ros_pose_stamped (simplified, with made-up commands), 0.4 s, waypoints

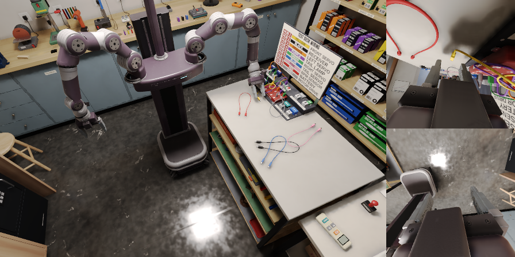R 238 -498 121, 0 0 -100, 0 -100 0, 94. L 307 520 41, 71 -8 -70, 9 100 -1, 46. Base. Camera 1115 -183 978, -61 17 -78, 36 93 -8
right_pose: {position: {x: 0.2379, y: -0.4985, z: 0.1209}, orientation: {x: -1.000, y: 0.000, z: 0.001, w: 0.000}}
right_gripper: {position: 0.0940}
left_pose: {position: {x: 0.3074, y: 0.5199, z: 0.0412}, orientation: {x: 0.040, y: 0.921, z: -0.025, w: 0.387}}
left_gripper: {position: 0.0457}
base: {forward: 0.0000, left: 0.0000, turn_left: 0.000}

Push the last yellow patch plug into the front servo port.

right_pose: {position: {x: 0.2379, y: -0.4986, z: 0.1209}, orientation: {x: -1.000, y: 0.000, z: 0.001, w: 0.001}}
left_pose: {position: {x: 0.3021, y: 0.5225, z: 0.0362}, orientation: {x: 0.044, y: 0.921, z: -0.027, w: 0.387}}
left_gripper: {position: 0.0237}
